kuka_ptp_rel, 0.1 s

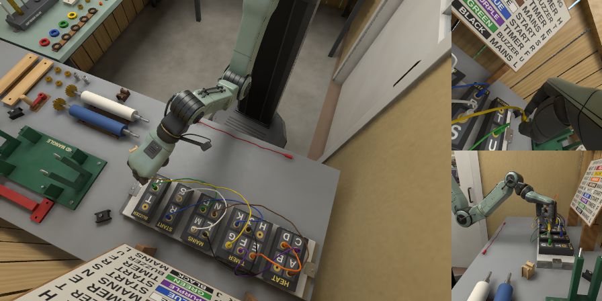R joints -1 20 111 -16 -79 -1, 714 -49 165, 24 -27 -93, 96 -10 27, 0, tips 18 42 149, 22 68 150, 8 54 76, -13 51 67. Torso joints 606. Base. Camera 789 249 852, -36 -19 -91, -50 86 2

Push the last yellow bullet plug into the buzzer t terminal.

PTP_REL {A1 1.50, A2 2.01, A3 -2.40, A4 3.96, A5 -1.26, A6 1.24}
GRIP(0.3)
